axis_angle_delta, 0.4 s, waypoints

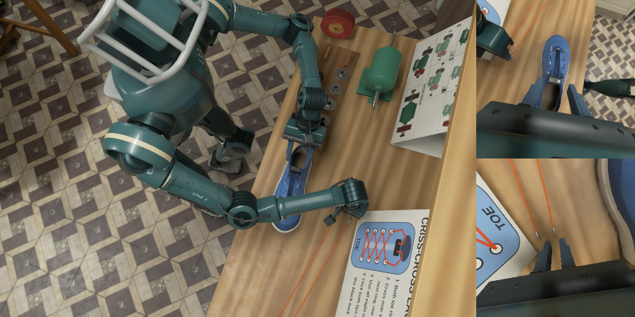R 598 -123 45, 1 0 -100, -97 23 -1, 17. L 425 -43 161, 1 -56 -83, -100 0 -1, 48. Base. Camera 471 -415 1252, -19 28 -94, 94 32 -10

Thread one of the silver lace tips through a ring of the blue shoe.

right position: 0.0 0.1 -3.7; rotation: -0.01 0.03 -1.00 1.0
left position: 0.0 0.0 0.0
base: 0.0 0.0 0.0
